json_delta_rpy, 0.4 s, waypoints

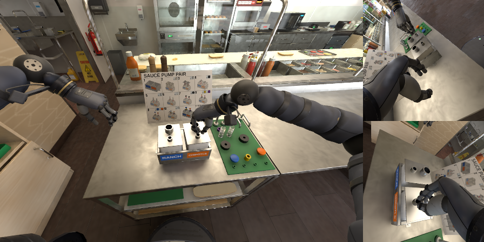R 463 -55 179, 0 -1 -100, 33 94 -1, 4, tips 15 37 125, 24 55 125, 6 57 126, -10 42 58, -22 41 52. L 441 323 231, -1 0 -100, -10 100 0, 44, tips 15 -17 124, 23 -76 126, 6 -77 125, -10 -40 66, -21 -39 59. Base. Camera 132 6 561, 71 4 -71, 5 -100 0

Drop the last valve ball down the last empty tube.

{"right": {"position": {"x": 0.9, "y": 5.8, "z": -12.5}, "rotation": {"roll": 0.3, "pitch": -0.2, "yaw": -0.1}, "grip": 0.00, "thumb": {"thumb_x": 0.0, "thumb_y": 7.8, "thumb_z": -2.2}, "index": {"index_x": -0.4, "index_y": -2.5, "index_z": -0.8}, "middle": {"middle_x": -0.3, "middle_y": -5.0, "middle_z": -2.1}, "ring": {"ring_x": -0.1, "ring_y": 0.1, "ring_z": -0.2}, "little": {"little_x": 0.3, "little_y": 0.1, "little_z": -0.1}}, "left": {"position": {"x": 0.0, "y": -0.6, "z": 0.5}, "thumb": {"thumb_x": 0.0, "thumb_y": 0.6, "thumb_z": 0.0}, "index": {"index_x": 0.0, "index_y": -0.1, "index_z": 0.0}, "middle": {"middle_x": 0.0, "middle_y": 0.2, "middle_z": 0.0}, "ring": {"ring_x": -0.1, "ring_y": -0.2, "ring_z": -0.4}, "little": {"little_x": -0.3, "little_y": -0.7, "little_z": -0.7}}}
